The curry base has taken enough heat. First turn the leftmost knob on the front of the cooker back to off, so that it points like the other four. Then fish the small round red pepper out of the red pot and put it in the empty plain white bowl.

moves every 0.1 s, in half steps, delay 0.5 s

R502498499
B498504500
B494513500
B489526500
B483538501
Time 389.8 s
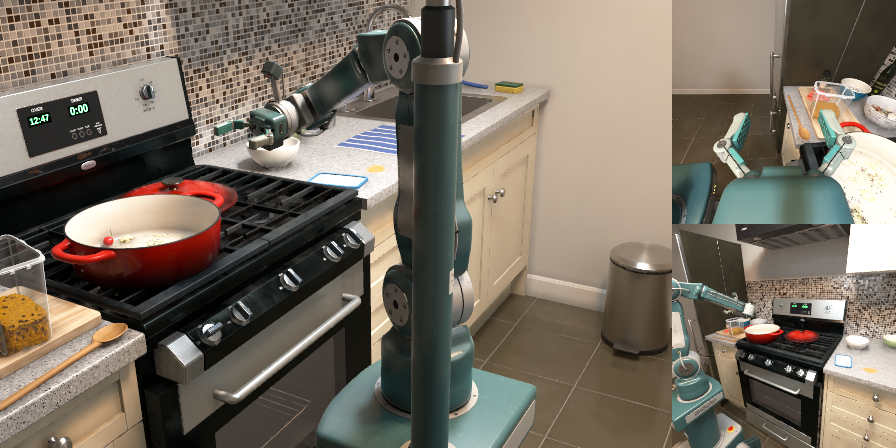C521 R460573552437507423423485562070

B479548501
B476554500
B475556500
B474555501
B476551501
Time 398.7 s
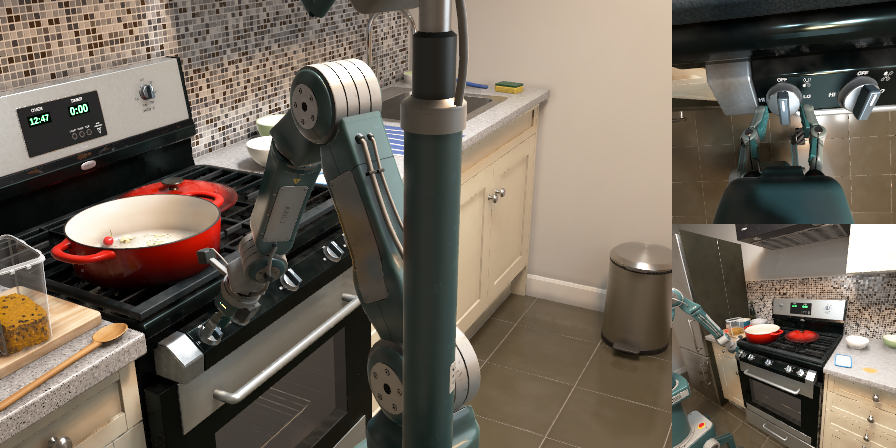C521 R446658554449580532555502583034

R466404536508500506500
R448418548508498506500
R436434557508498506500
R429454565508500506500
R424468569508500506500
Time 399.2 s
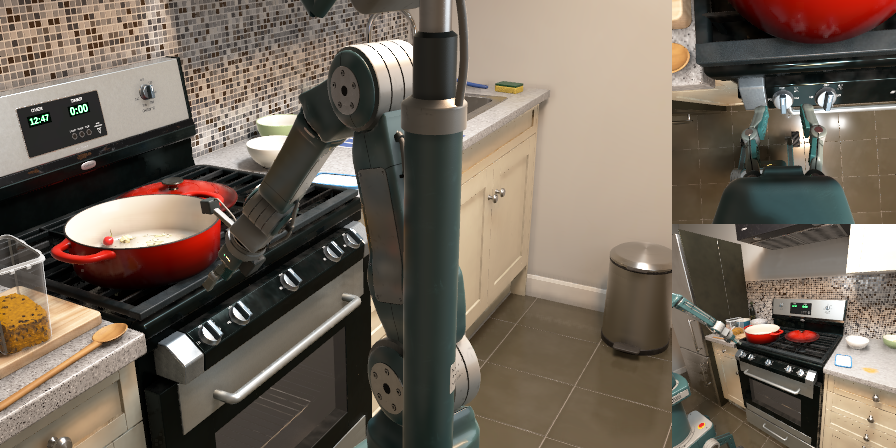C521 R448633554446576537554498584034

R422484572508500506500
R421496572508498506500
R421506572508498506500
R422512570509500508500
R424520569509500508500
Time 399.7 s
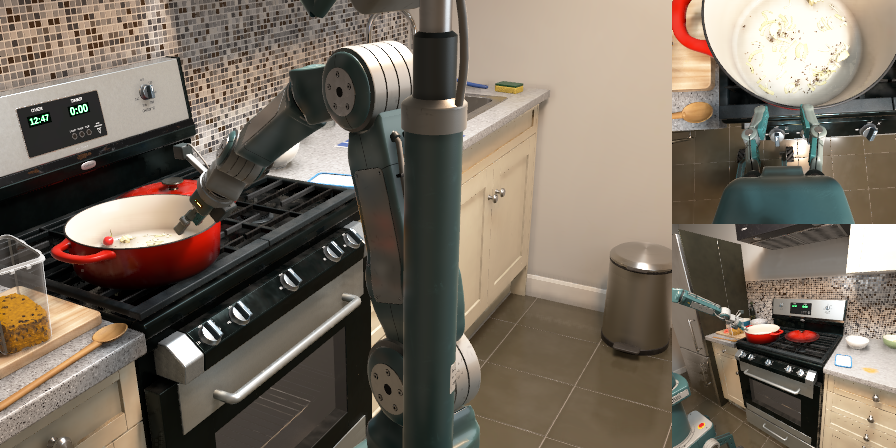C521 R434613567442570542554494584034

R424526569511500507500
R425532567510498505500
R428534563508498506500
R440532555506500506500
R453526543506500504500
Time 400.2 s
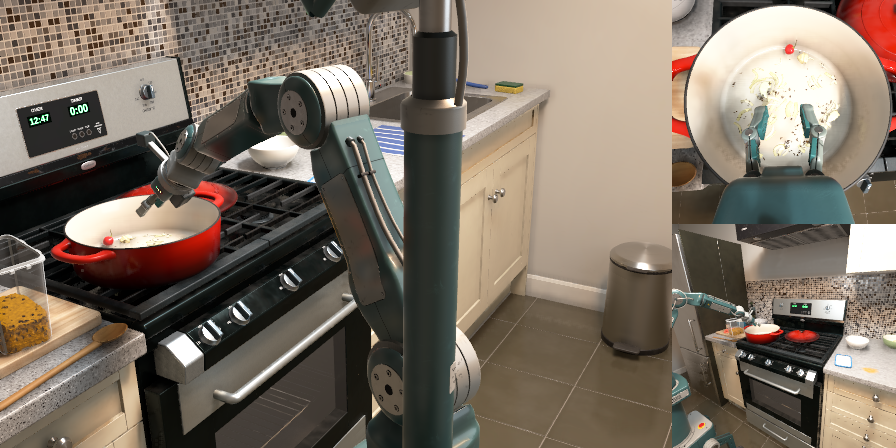C521 R413613587439565546554491584034

R474514523
hold
hold
hold
R492520502501500502503
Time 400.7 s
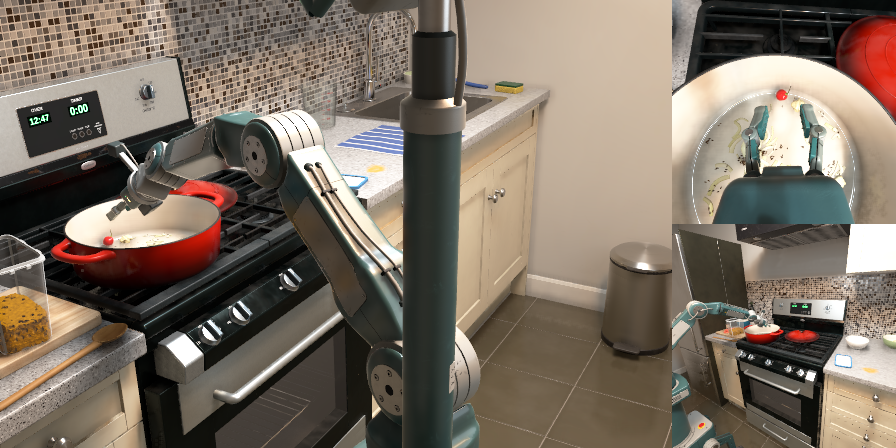C521 R393622605436559550553487584034

R484544507501500502503
R480558511
R480552511
R486542509
R491528505
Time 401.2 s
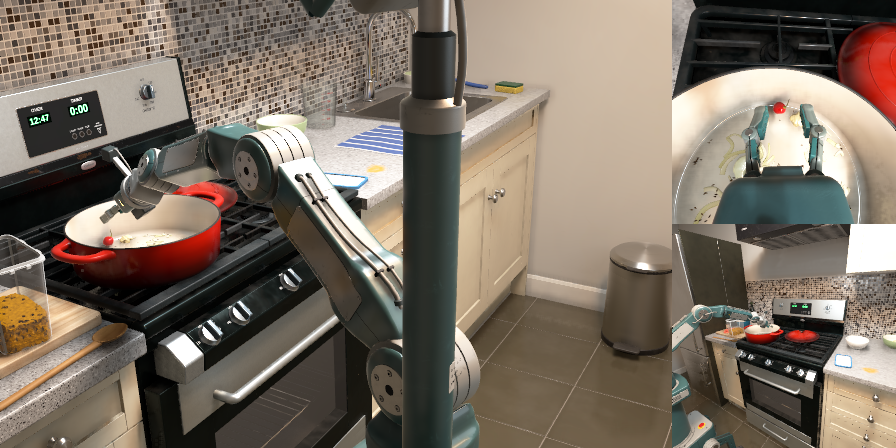C521 R390624608435557551554487583034

R497512503
hold
hold
R502498499500500500482
hold
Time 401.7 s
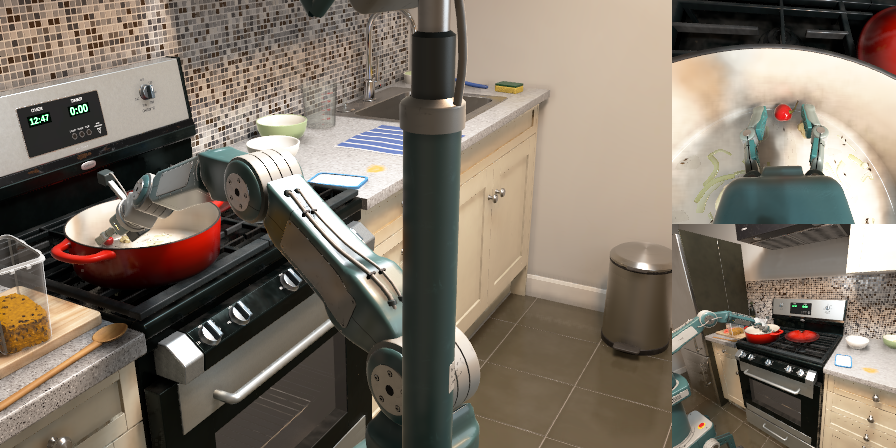C521 R385637611435557550553487583037

hold
hold
R504498499502500499495
hold
R503496497
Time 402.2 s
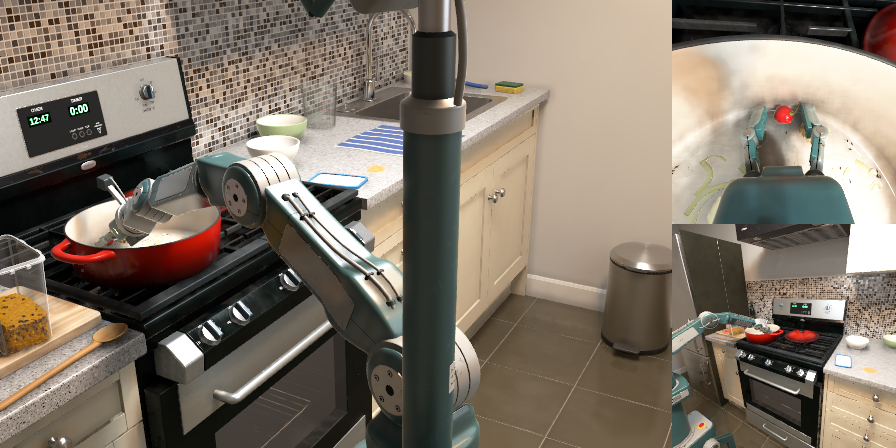C521 R384639612435557550553487583035

R509482495499500498507
R514462491
R523434488497500503500
R534420487493500504500
R541408489488500508500
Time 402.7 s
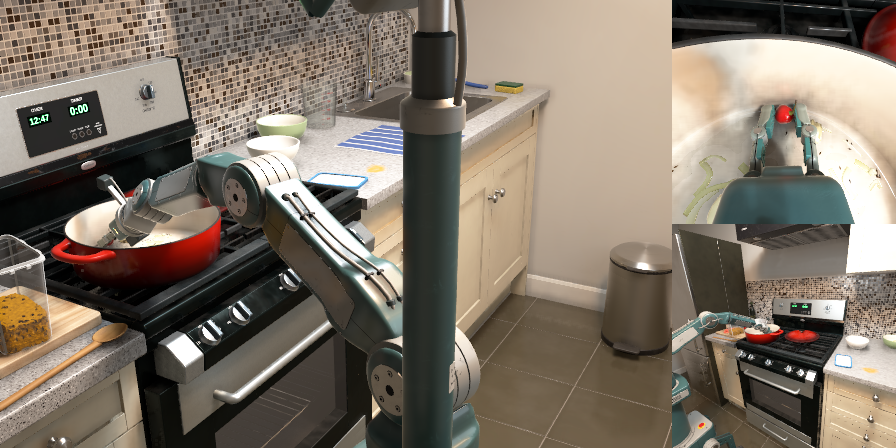C521 R384639612435556551553486583020

R544406494486500509500
R543412496488500508500
R535426499492500507500
R521458499
R508484499
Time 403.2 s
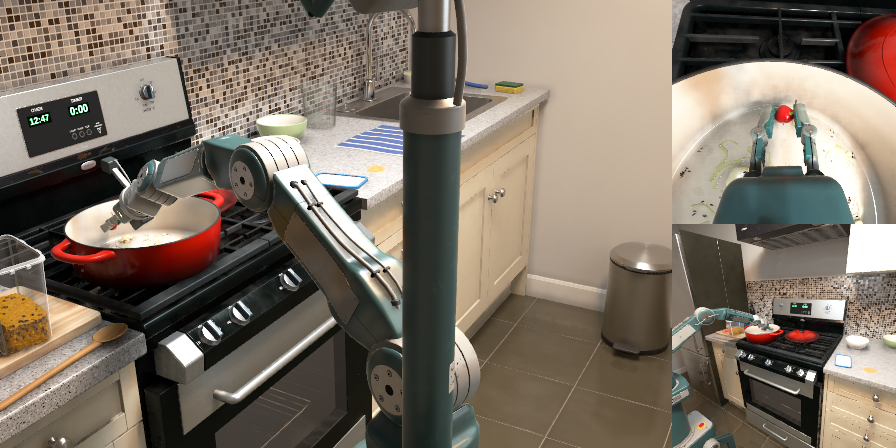C521 R389627609434557550554489584020

hold
hold
hold
hold
hold
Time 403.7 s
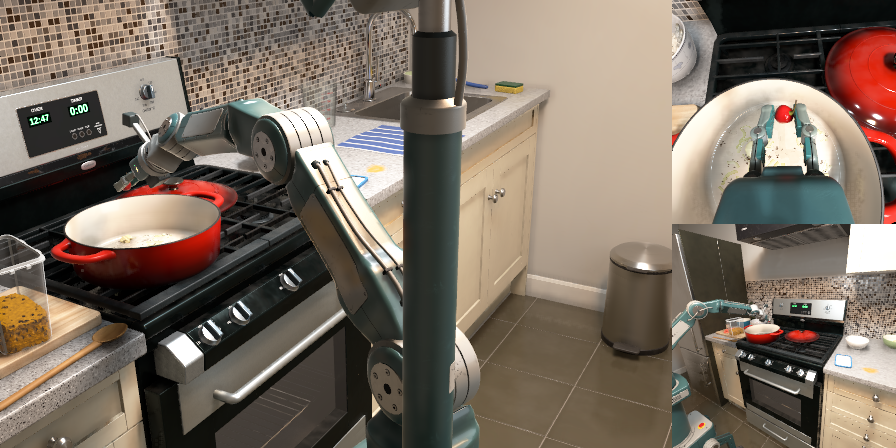C521 R398608608431557545554500584020

hold
hold
hold
hold
B500499500
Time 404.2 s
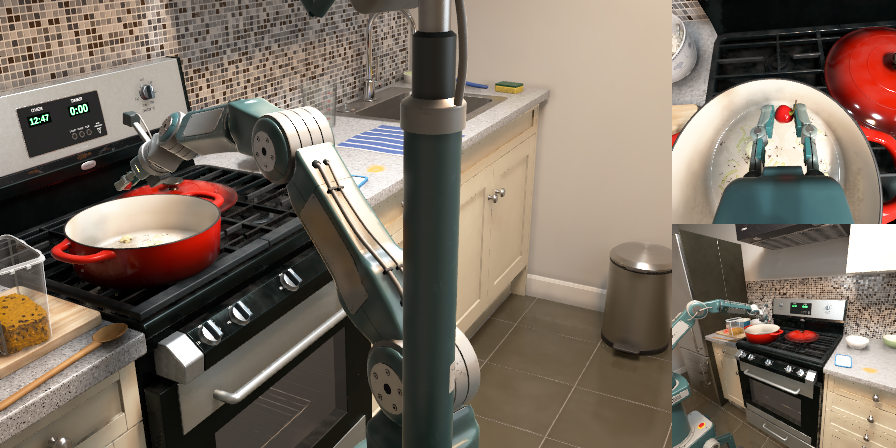C521 R398608608431557545554500584020

B502494500
B503487500
B505480500
B506473500
B508467500
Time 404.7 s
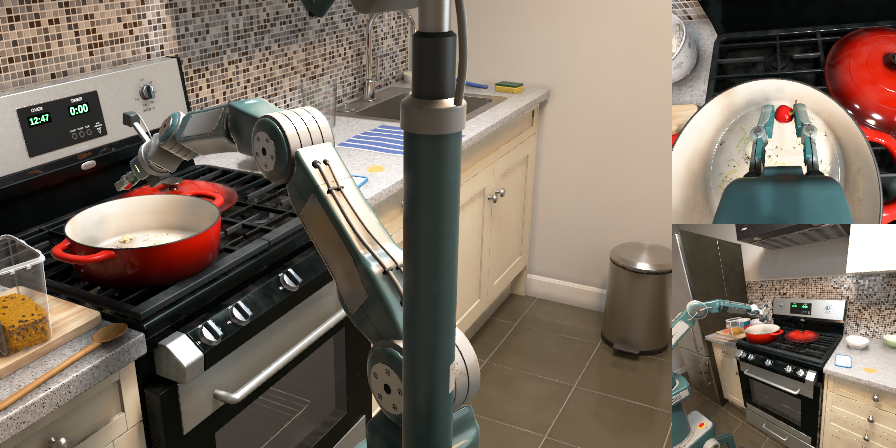C521 R398608608431557545554500584020

B510462500
B511457501
B512452501
B513447500
B514443500
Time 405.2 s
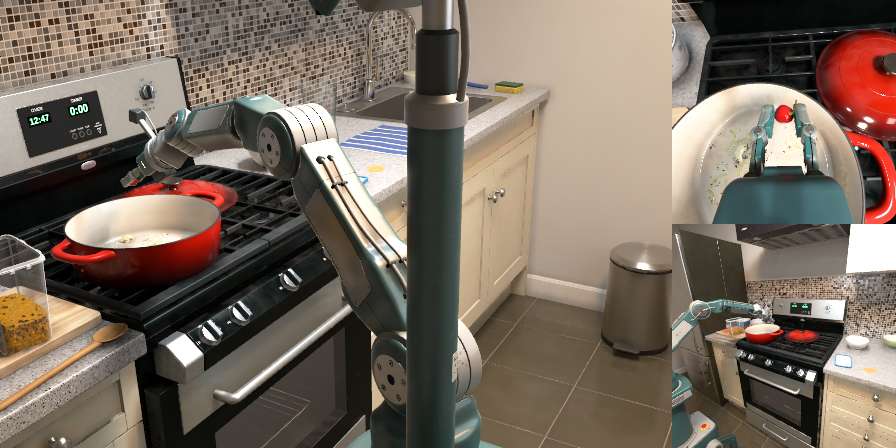C521 R400608615431557545554500584020

B515439500
B516436500
B517433500
B518431500
B518430501
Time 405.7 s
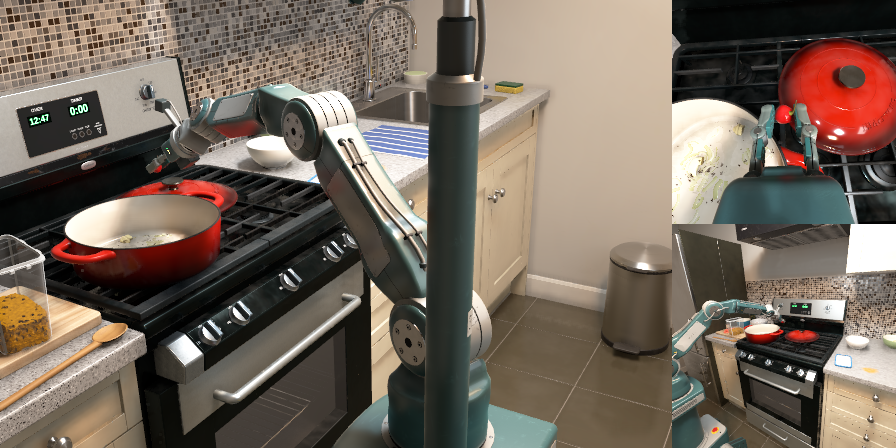C521 R408608639431557545554500584020

B518429501
B517429500
B517429500
B518430500
B518431500
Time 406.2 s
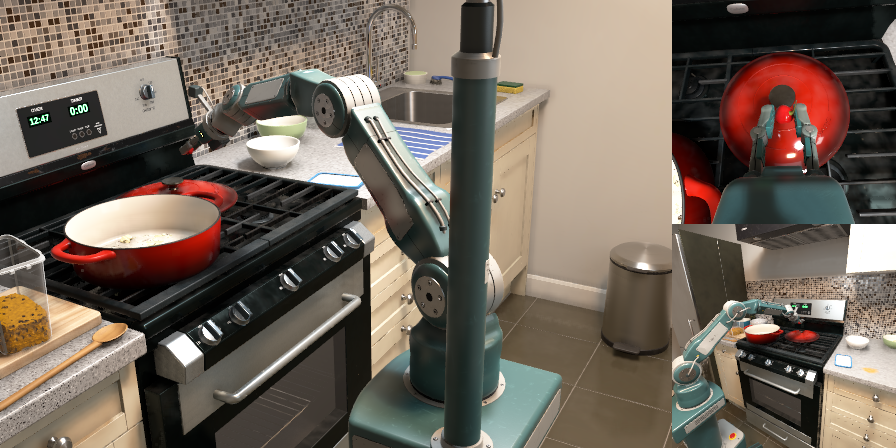C521 R419608674431557545554500584020

B517433500
B515436500
B515439500
B514443501
B513447501
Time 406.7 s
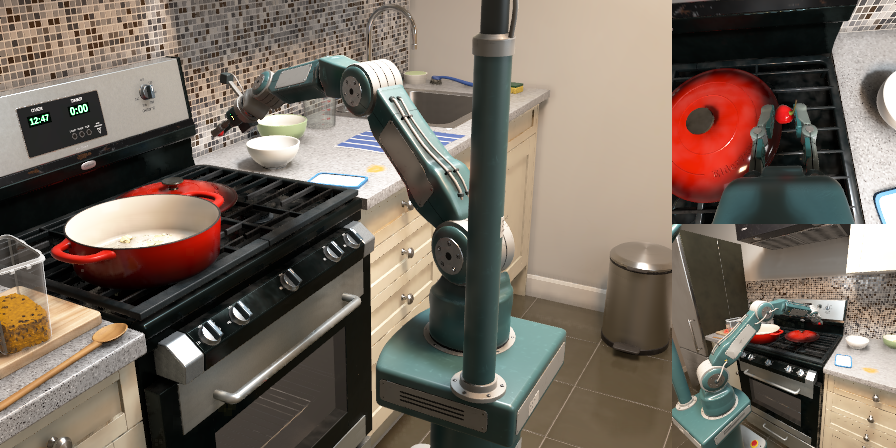C521 R431608711431557544554500584020

B512452500
B511457500
B510462500
B508468500
B506474500
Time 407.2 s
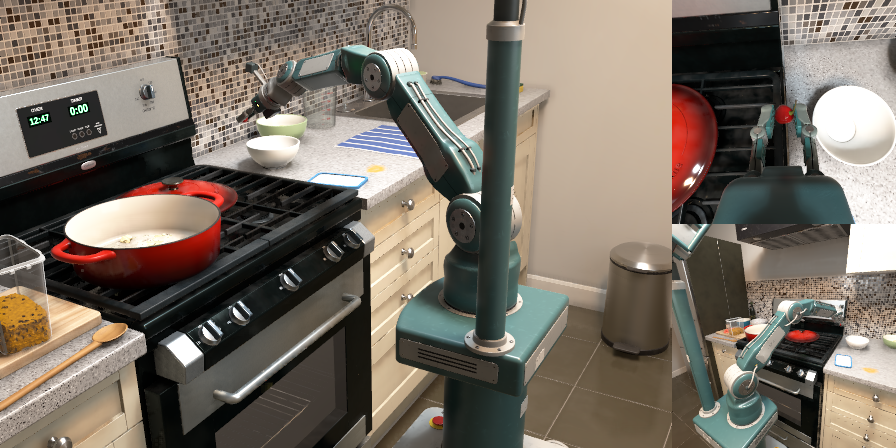C521 R441608745430557544554500584020

B505481500
B503487500
B502494500
hold
hold
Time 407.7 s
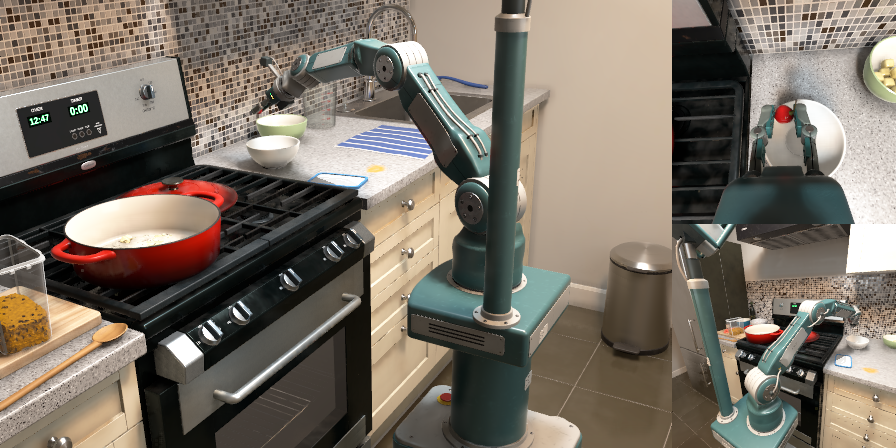C521 R448608767430557544554500584020

hold
hold
hold
hold
hold
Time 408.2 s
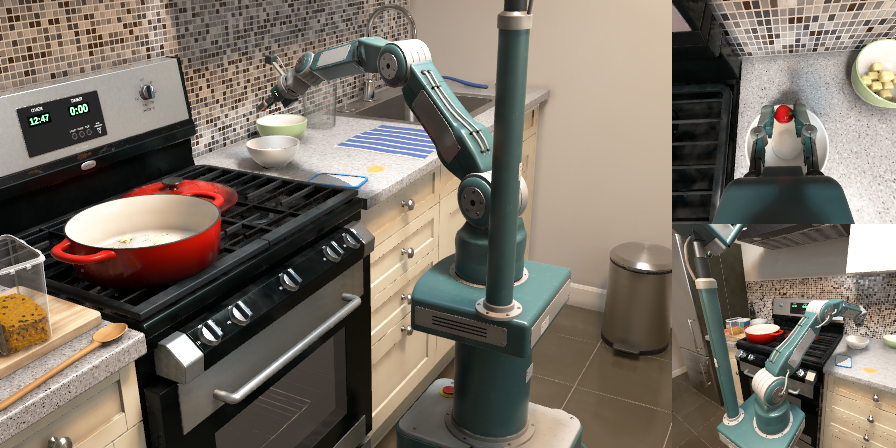C521 R450608773430557544554500584020

hold
hold
hold
hold
hold
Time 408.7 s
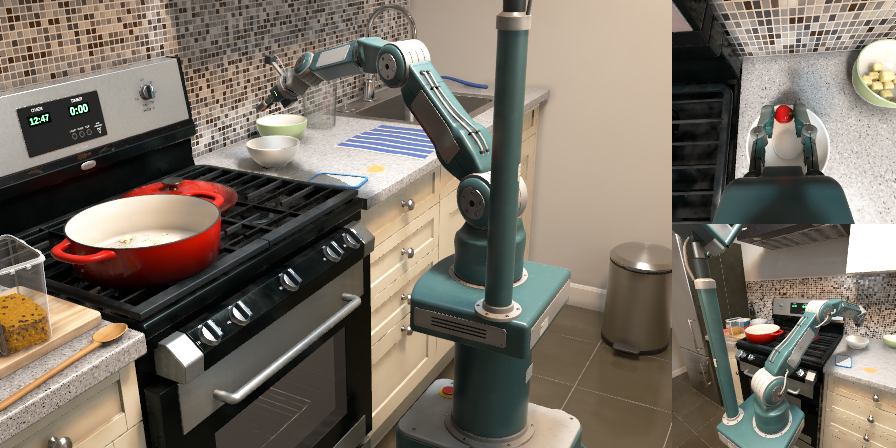C521 R450608772430557544554500584020

hold
hold
R505524496495500491500
R509552495490500482500
R509568495486500475500
